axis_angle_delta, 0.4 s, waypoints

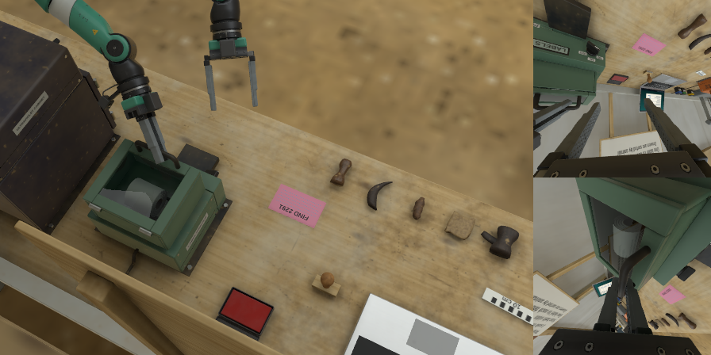R 348 210 235, 73 39 -57, -68 27 -68, 12. L 218 356 266, 80 16 -58, -19 98 0, 80. Base. Camera 914 544 1277, -45 -9 -89, -10 99 -4

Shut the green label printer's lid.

right position: -0.1 0.2 -0.3; rotation: -0.18 0.95 0.25 0.7; gripper: 0.0
left position: -0.1 0.2 0.1; rotation: 0.78 0.61 -0.14 0.1
base: 0.0 0.0 0.0
